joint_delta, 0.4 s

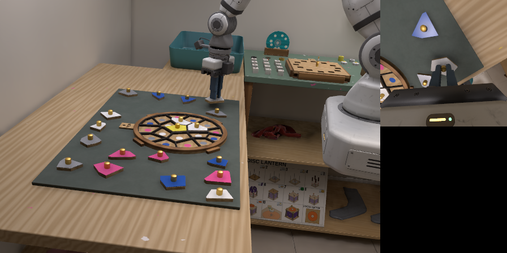R joints 14 32 120 0 28 9, 500 -108 48, 0 0 -100, -40 -92 0, 11. Torso joints 511. Camera 269 1085 447, 23 -89 -39, -96 -28 7

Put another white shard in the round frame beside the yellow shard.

R409459507499533565489
